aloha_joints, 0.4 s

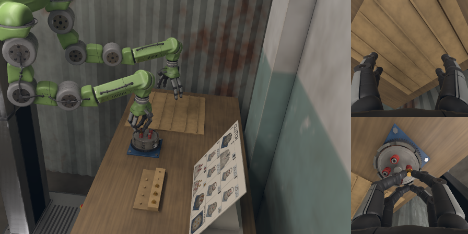R joints -20 -6 72 41 131 141 -74, 492 -24 100, -7 7 -100, -75 -66 1, 6, tips 19 -12 146, 18 11 146, -18 6 146, -18 -5 146. L joints 16 19 56 30 49 -133 -12, 593 342 122, 0 0 -100, -71 71 0, 126, tips 18 76 146, 18 -76 146, -18 -71 147, -18 72 147. Torso joints 771. Base. Camera 716 -1354 975, -4 86 -51, 99 9 8
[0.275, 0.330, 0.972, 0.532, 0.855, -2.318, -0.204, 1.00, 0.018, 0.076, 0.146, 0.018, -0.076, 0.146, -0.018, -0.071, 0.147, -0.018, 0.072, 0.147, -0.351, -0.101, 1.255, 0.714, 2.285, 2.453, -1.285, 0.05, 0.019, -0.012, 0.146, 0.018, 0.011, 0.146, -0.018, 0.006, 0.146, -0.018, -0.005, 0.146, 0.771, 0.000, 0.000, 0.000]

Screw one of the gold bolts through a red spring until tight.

[0.275, 0.332, 0.970, 0.531, 0.855, -2.318, -0.204, 1.00, 0.018, 0.076, 0.146, 0.018, -0.076, 0.146, -0.018, -0.071, 0.147, -0.018, 0.072, 0.147, -0.351, -0.057, 1.052, 0.962, 2.275, 2.460, -0.418, 0.00, 0.019, -0.002, 0.142, 0.018, -0.004, 0.139, -0.018, -0.008, 0.139, -0.018, 0.010, 0.138, 0.771, 0.000, 0.000, 0.000]
